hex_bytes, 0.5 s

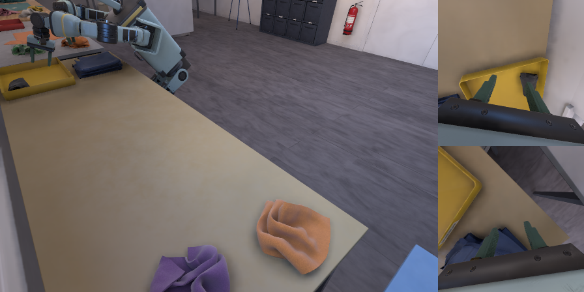R -1021 492 1816, -1 100 -1, -7 1 100, 54. L -931 455 1303, -35 93 -12, -88 -37 -30, 60. Base. Camera 626, 0 61 79, 100 0 0

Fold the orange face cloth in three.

80080080080080080081A80080080080080080073E7D6A97829
